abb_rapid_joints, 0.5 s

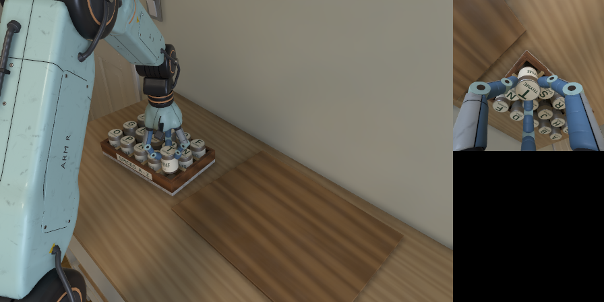R joints -28 30 99 -3 47 -71, 452 242 121, 1 0 -100, -19 98 0, 38, tips 0 -28 146, 22 13 146, -23 13 146. Torso joints 317. Base. Camera -14 -304 678, 63 47 -62, 61 -79 1
MoveAbsJ [-28.2,29.5,99.1,-3.0,47.2,-70.8], vmax, fine, tool0;
g_MoveTo 37.6;
Set_thumb [0.0,-28.0,145.7];
Set_index [22.3,13.0,145.9];
Set_middle [-23.1,13.3,145.6];
Set_torso [317.4];
Set_base [0.0,0.0,0.0];

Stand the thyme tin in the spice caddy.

MoveAbsJ [-28.2,31.7,99.8,-3.2,44.2,-70.7], vmax, fine, tool0;
g_MoveTo 22.6;
Set_thumb [0.0,-12.0,139.3];
Set_index [3.2,1.2,135.9];
Set_middle [-4.0,1.5,136.6];
Set_base [0.1,0.2,0.0];
